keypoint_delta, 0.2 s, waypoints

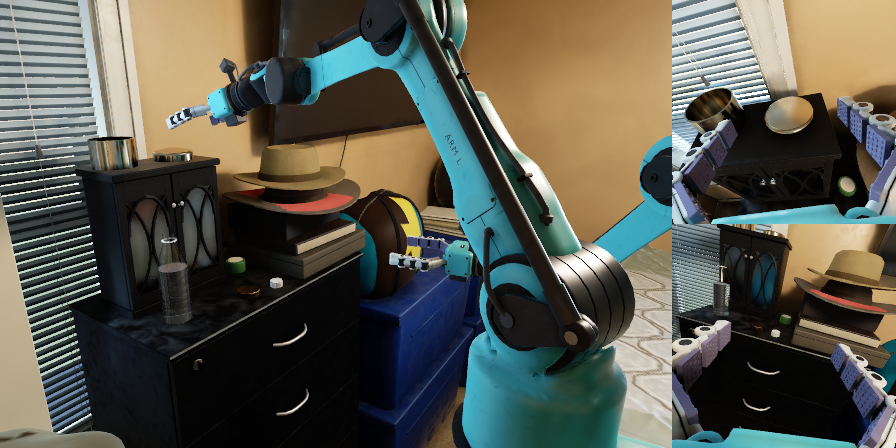R 139 347 960, -90 0 43, 43 0 90, 116. L -334 80 1083, -80 34 49, 52 0 85, 116. Camera 498, 0 29 96, 100 0 0

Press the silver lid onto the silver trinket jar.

R500500500 L500499499
